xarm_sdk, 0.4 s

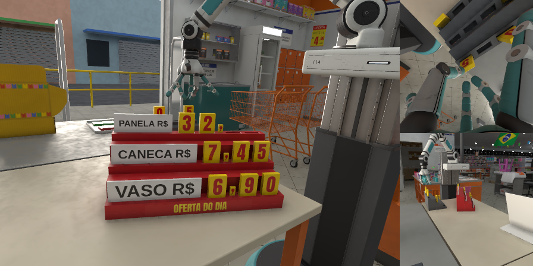R 443 -415 221, 0 0 -100, 2 -100 0, 22, tips 0 -19 146, 113 -37 129, 11 15 147, -11 15 146, -113 -37 129. Base. Camera 924 474 338, -50 -82 -26, -86 51 6
arm.set_servo_cartesian([443.2, -415.5, 220.5, -179.9, -0.1, 1.2])
arm.set_gripper_position(117)
arm.move_thumb(0.0, -19.3, 146.1)
arm.move_index(112.9, -36.9, 129.1)
arm.move_middle(10.9, 15.0, 146.6)
arm.move_ring(-11.0, 15.1, 146.4)
arm.move_little(-113.0, -36.9, 129.0)
base.move(0.0, 0.0, 0.0)

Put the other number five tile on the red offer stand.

arm.set_servo_cartesian([444.0, -414.9, 216.4, -180.1, -0.2, 1.0])
arm.set_gripper_position(116)
arm.move_index(113.1, -37.0, 129.0)
arm.move_middle(11.3, 15.5, 145.9)
arm.move_ring(-11.2, 15.2, 146.2)
arm.move_little(-113.3, -36.8, 128.6)
base.move(-0.1, -0.1, 0.0)
